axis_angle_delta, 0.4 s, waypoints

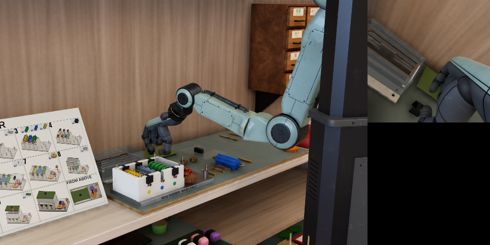R 504 411 65, 6 4 -100, 83 55 7, 18, tips 23 31 129, 23 82 131, 8 52 90, -13 48 80. Base. Camera -1117 628 579, 95 -18 -24, -19 -98 1

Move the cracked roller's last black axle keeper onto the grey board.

position: -4.7 1.9 6.0; rotation: -0.23 0.84 -0.49 0.5; gripper: 1.8; thumb: 0.0 -0.1 0.0; index: 0.1 0.0 -0.1; middle: 0.0 0.0 0.0; ring: 0.0 0.1 -0.2
base: -0.1 0.0 0.0
